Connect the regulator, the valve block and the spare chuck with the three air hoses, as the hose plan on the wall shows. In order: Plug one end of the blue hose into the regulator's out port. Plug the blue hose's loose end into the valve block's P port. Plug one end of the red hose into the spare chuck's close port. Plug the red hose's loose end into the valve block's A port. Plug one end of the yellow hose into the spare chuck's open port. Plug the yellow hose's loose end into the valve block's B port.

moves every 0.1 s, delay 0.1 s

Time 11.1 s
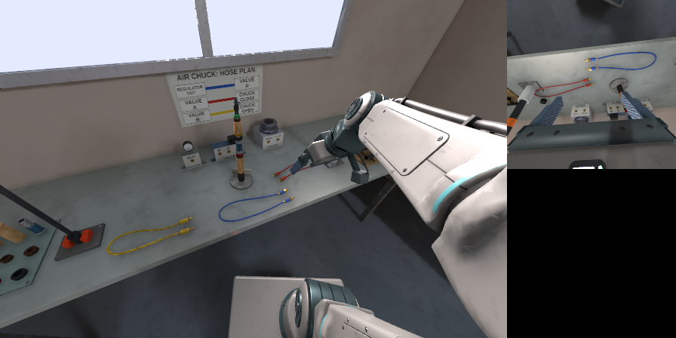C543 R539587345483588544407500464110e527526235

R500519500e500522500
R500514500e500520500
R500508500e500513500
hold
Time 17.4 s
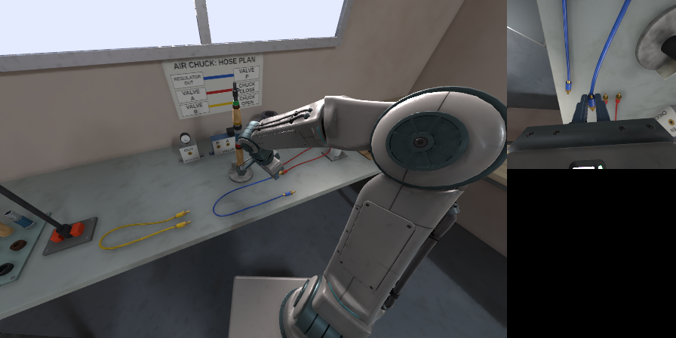C543 R515617365535590525440502580013e545526289

R457486499498481500500
R457488502498481499500e499506517
R457492504498481499500e500509526
R456494506499481499500e497511529
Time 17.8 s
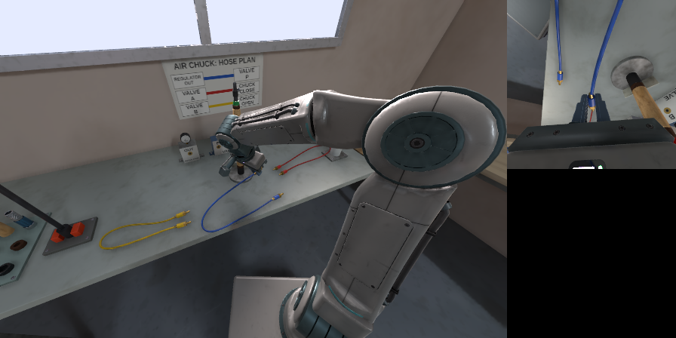C543 R498611365528591531420505560013e543527292

R455495508499481499500
R455498510499481499500
R455500511499481499500
R455500512499481499500e485517533
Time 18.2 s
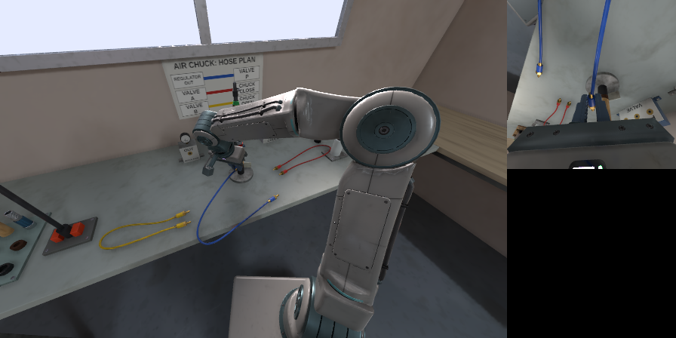C543 R480609368521591535407507537013e540531304

R455502513499481499500e484520533
R456504514499481499500e482521531
R456505515499481499500e479521528
R457506517499481498500e477522527
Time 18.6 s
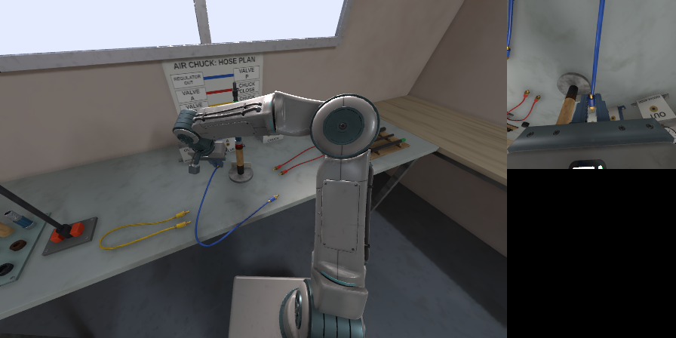C543 R461609373513591538401509510013e533539318

R458509519500481499500e476524526
R459512520500481499500e476525524
R460513521500481499500e475526522
R462514522500482499500e474527520
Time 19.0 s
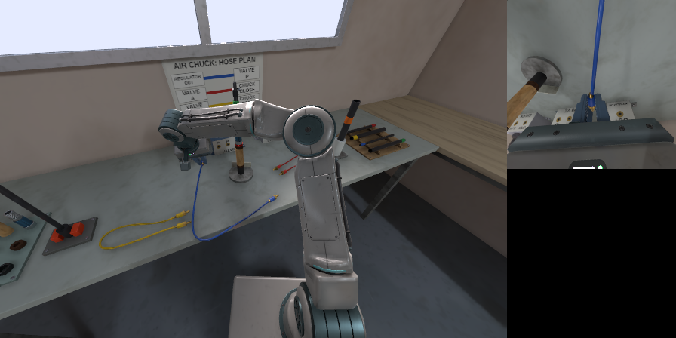C543 R444613381504592540402512483013e523549329

R469515523500486499500e477526517
R477515523500491499500e480523514
R485513521500495500500e484519511
R491511519e489515508
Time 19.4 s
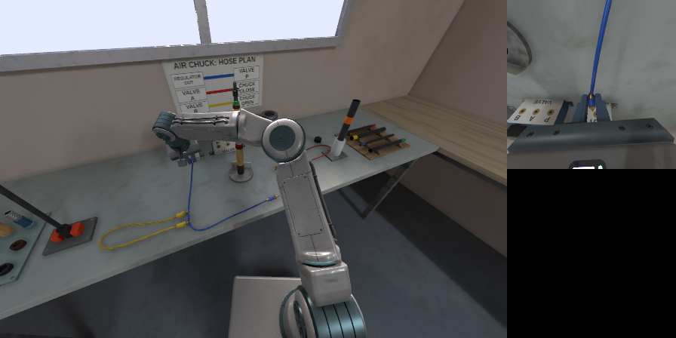C543 R431619390498592539408514463013e514560336

R496507512
hold
hold
hold
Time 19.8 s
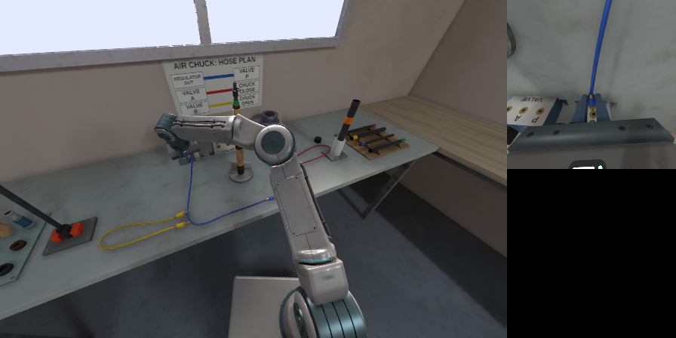C543 R428623396497592539409513462013e511564338

hold
hold
R498501506501500500500
R495502512502500500500
R494503514
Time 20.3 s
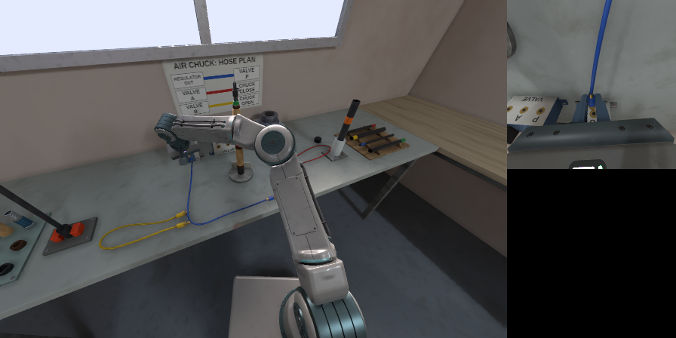C543 R428622396497592540409513462013e510564338

R494501513
R494500513
R495500514501500500500
R494500516504500501500
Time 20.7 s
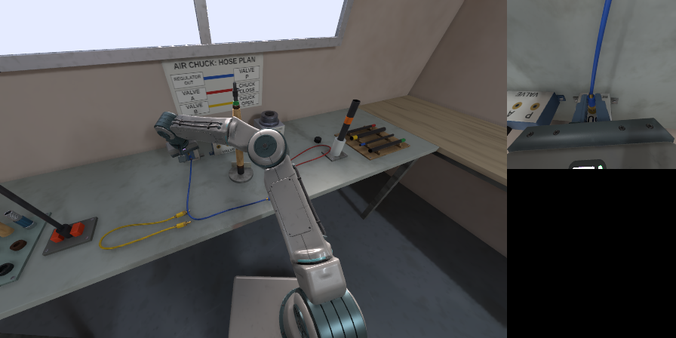C543 R425623402497592540409514462013e506568339

R494500517505499502500
R494500516505499503500
R494500515
R496500513
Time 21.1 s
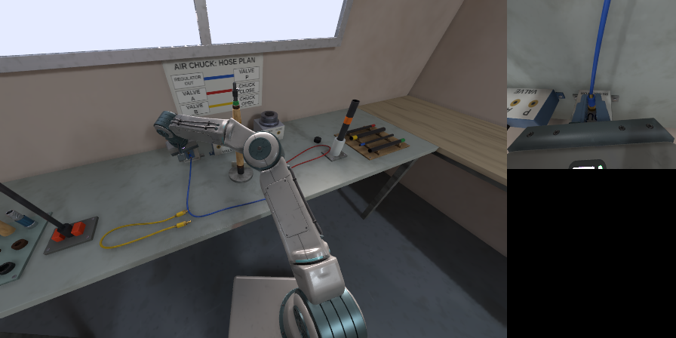C542 R424623405498591541408515463013e503570340

hold
R497500511
R499500505502500501500
R501499499500500500500
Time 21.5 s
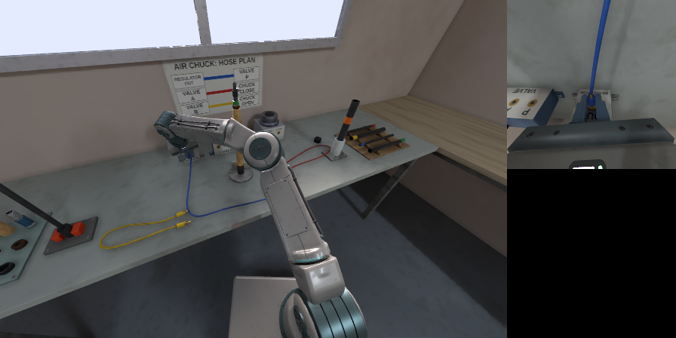C542 R424623405498591541408514462013e503570340

R502499498
R502499498e504501502
R502499498
hold
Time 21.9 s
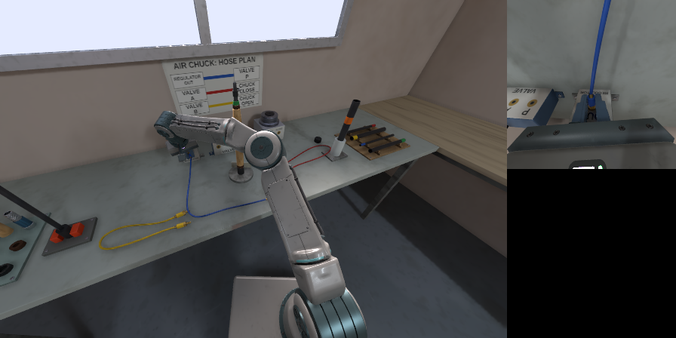C543 R425623404497591541409514462013e505569339

R502499498499501500517
hold
R501499499500500500500
hold
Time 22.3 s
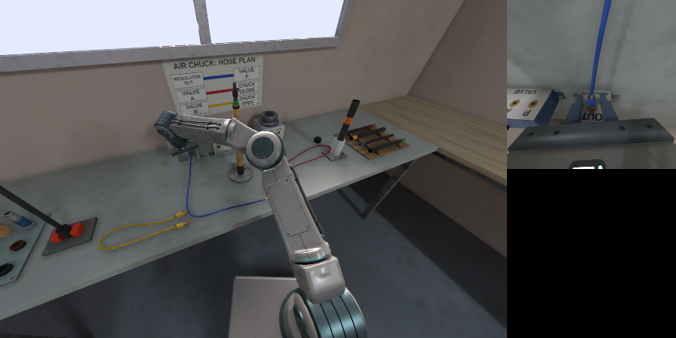C543 R425623403497591541408514462030e505570340

hold
hold
R501490495
R502479490500501500500
R505470483500505500500
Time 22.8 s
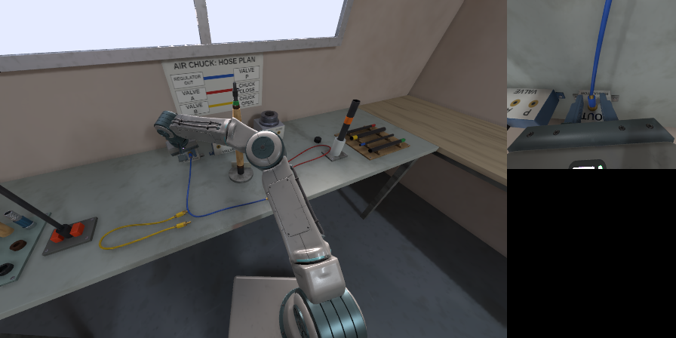C543 R425622403497591541409514462030e505569339

R508471480500509501500
R512479481500514501500
R515489484500518501500
R514495486500519501500e504490493
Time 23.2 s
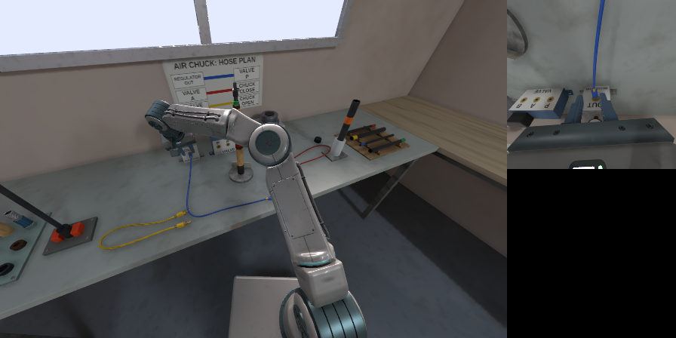C543 R428611396501591541405513473030e507561335

R515495485501519502500e505490494
R518495485501519502500e507489493
R521497484500520501500e509488492
R526497483500520501500
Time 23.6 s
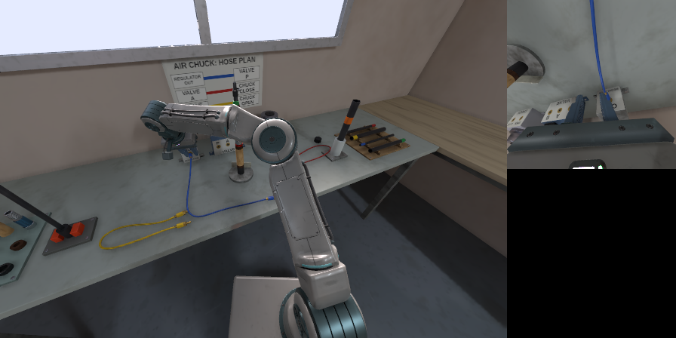C543 R434609389510591541401511500030e509556331

R529498482500519501500
R534499480501519501500
R538501480501519501500
R543501479501519501500e527480483
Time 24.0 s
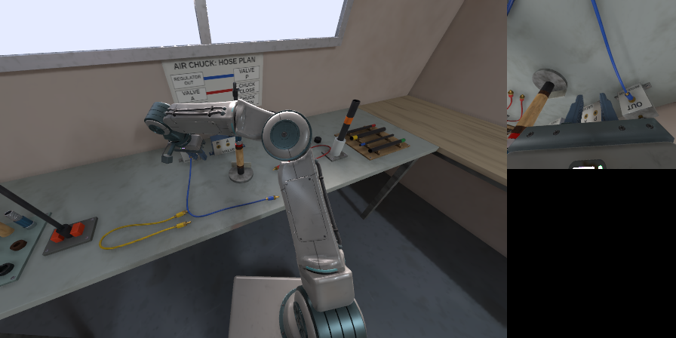C543 R446609382519591537404509528030e515549327

R546502478500519501500e529480481
R548503477500519501500e528478477
R548503477501519501500e526478473
R547504479501519501500e523480471
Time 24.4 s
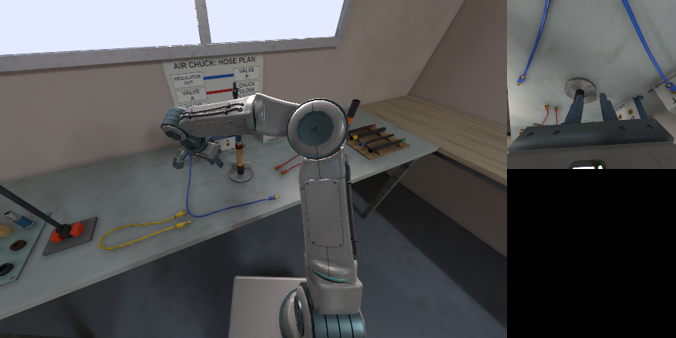C543 R464610373527591532415507553030e527540318

R546505480501519501500e520482471
R544506481501519501500
R542507481501520501500
R539507483501520500500
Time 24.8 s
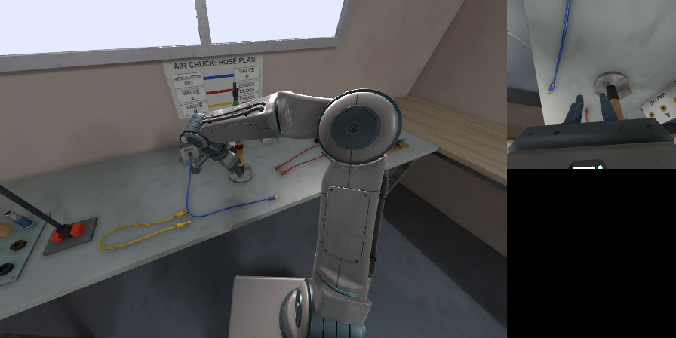C543 R483612364533591526432504574030e535532306

R536508485501519500500
R534508486502519500500e505492479
R533509486502519501500e505493481
R530508487501518501500
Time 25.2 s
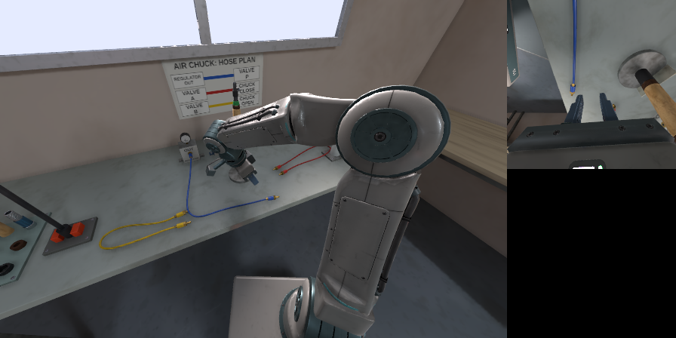C543 R498615357539590517455502589030e537527295

R527508489501516500500
R521506491501512500500
R516504493501509500500
R509502496
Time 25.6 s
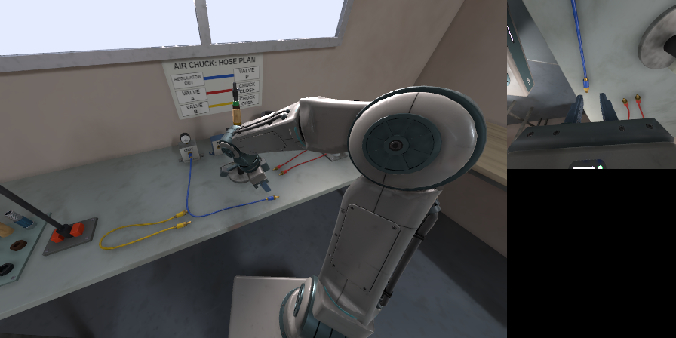C543 R509619352541591510477500597030e538525288

hold
hold
hold
R503511499499502500500
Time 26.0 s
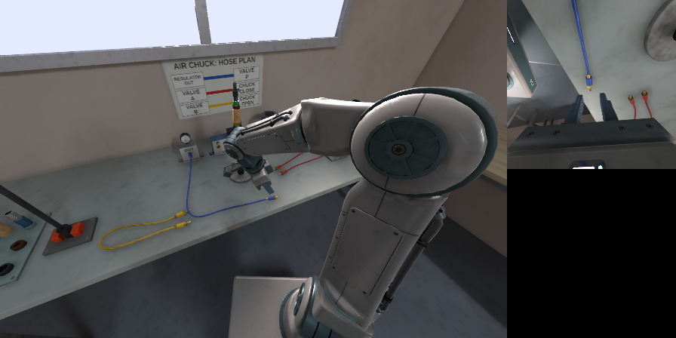C543 R512619351542590509481499598030e537525287

R505522497499503500500
R506528497
R504526497500502500500
R502523499
